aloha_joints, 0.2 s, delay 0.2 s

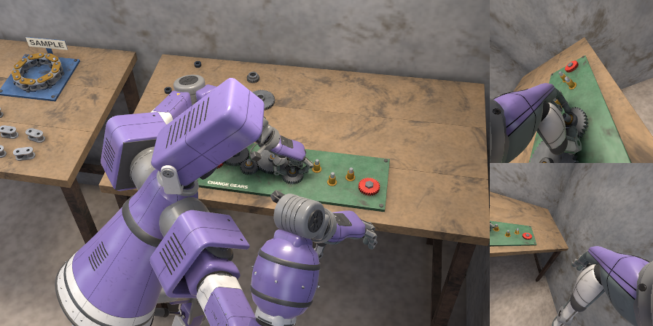R joints 83 103 9 118 111 -101 30, 320 -364 307, 0 0 -100, 100 0 0, 96, tips 15 -12 123, 21 106 124, 4 106 125, -13 107 122. L joints 104 46 -68 133 53 -84 56, 462 69 25, 0 0 -100, -91 41 0, 17, tips 17 -25 107, 18 -70 109, 6 -45 62, -10 -43 56. Torso joints 296. Base. Camera -134 -956 1390, 27 61 -74, 88 -47 -6
[1.818, 0.809, -1.186, 2.322, 0.928, -1.469, 0.984, 0.18, 0.017, -0.025, 0.107, 0.018, -0.070, 0.109, 0.006, -0.045, 0.062, -0.010, -0.043, 0.056, 1.452, 1.799, 0.151, 2.061, 1.943, -1.769, 0.522, 1.00, 0.015, -0.012, 0.123, 0.021, 0.106, 0.124, 0.004, 0.106, 0.125, -0.013, 0.107, 0.122, 0.296, 0.000, 0.000, 0.000]

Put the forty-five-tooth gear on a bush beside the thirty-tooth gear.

[1.890, 0.799, -1.158, 2.315, 1.016, -1.516, 0.991, 0.28, 0.016, -0.018, 0.107, 0.016, -0.076, 0.108, 0.006, -0.043, 0.072, -0.010, -0.041, 0.064, 1.456, 1.795, 0.148, 2.063, 1.941, -1.771, 0.523, 1.00, 0.015, -0.012, 0.123, 0.021, 0.106, 0.124, 0.004, 0.106, 0.125, -0.013, 0.107, 0.122, 0.297, 0.000, 0.000, 0.000]
